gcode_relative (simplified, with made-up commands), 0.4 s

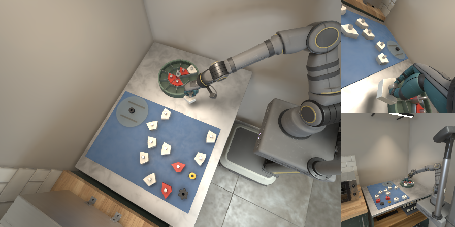R 553 65 119, 0 1 -100, 95 31 0, 3, tips 13 28 105, 13 51 105, 6 37 55. Base. Camera 408 418 855, 24 -28 -93, -90 -43 -10

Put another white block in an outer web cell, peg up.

G91 G1 X33.9 Y-56.5 Z-0.3 A0.0 B-0.1 C-15.6 S0.4
